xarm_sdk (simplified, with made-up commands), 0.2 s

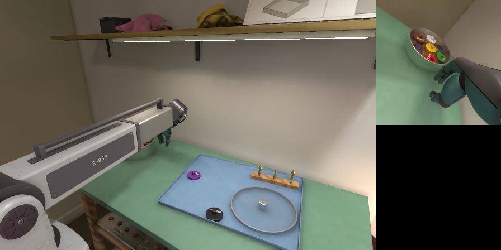R 758 -13 96, 1 0 -100, 55 83 1, 28, tips 15 26 122, 23 69 123, 7 69 123, -9 31 78, -18 32 69. Base. Camera -137 -440 586, 88 29 -38, 31 -95 -3
arm.set_servo_cartesian([757.8, -12.8, 95.9, 179.6, 0.5, 146.5])
arm.set_gripper_position(252)
arm.move_thumb(14.6, 26.1, 122.2)
arm.move_index(23.5, 68.8, 123.2)
arm.move_middle(6.6, 68.6, 122.5)
arm.move_ring(-8.9, 31.0, 77.7)
arm.move_little(-17.8, 32.0, 68.8)
base.move(0.0, 0.0, 0.0)

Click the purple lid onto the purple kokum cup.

arm.set_servo_cartesian([725.0, -69.2, 85.0, 180.1, 0.3, 147.4])
arm.set_gripper_position(254)
arm.move_thumb(14.7, 26.1, 122.3)
arm.move_middle(6.6, 69.3, 122.5)
arm.move_ring(-9.0, 31.4, 77.9)
arm.move_little(-17.8, 32.0, 70.8)
